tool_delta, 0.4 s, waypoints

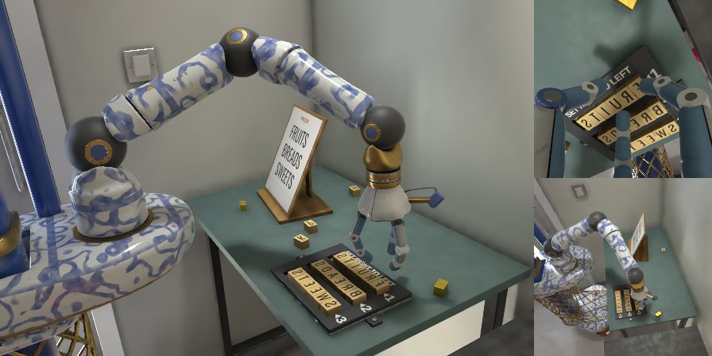R 191 447 695, 4 100 -1, -66 2 -75, 43, tips 0 -29 147, 26 15 147, -25 15 146. Base. Camera 523, -3 36 93, 100 8 0

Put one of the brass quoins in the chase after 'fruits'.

R579458516495513448501i500500500m500500500 B500500500
